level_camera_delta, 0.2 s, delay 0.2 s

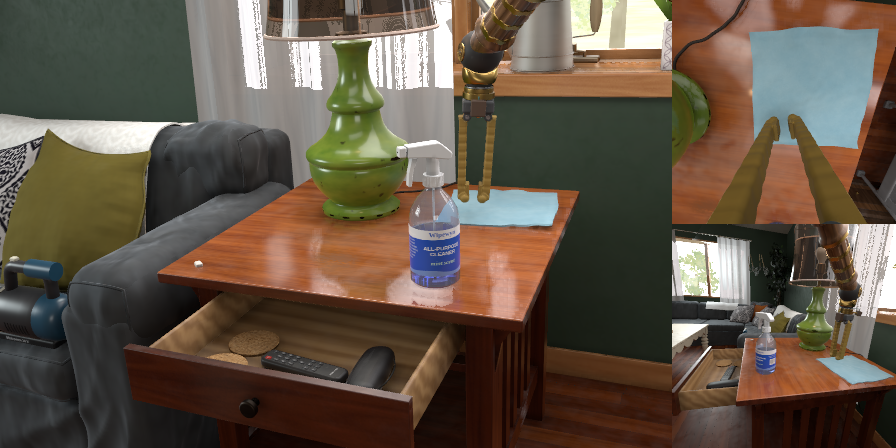R 285 500 1596, -5 100 1, 99 5 -16, 17. Camera 1188, -2 33 94, 100 7 0

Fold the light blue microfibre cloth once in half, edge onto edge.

R479486579503516509516
